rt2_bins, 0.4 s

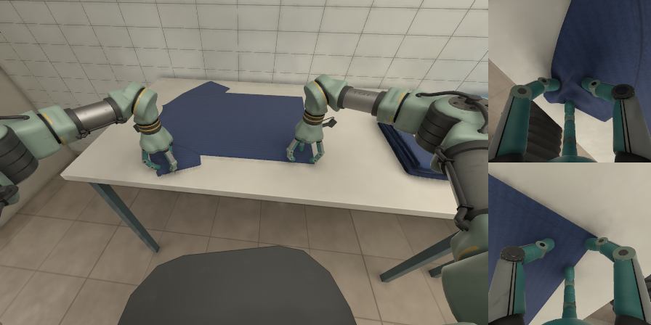R 589 -266 16, 0 0 -100, -97 22 0, 56, tips 0 -36 147, 31 18 146, -31 18 146. L 592 212 16, 0 0 -100, 97 -23 0, 40, tips 0 30 146, 23 -13 146, -24 -14 146. Base. Head -6 46. Camera 106 -8 502, 69 -7 -72, -10 -99 0

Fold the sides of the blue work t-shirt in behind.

0 129 128 128 128 127 128 219 128 142 123 112 119 121 145 118 122 128 128 128 128 128 128 232 128 117 124 115 135 122 141 135 122 128 128 128 128 128
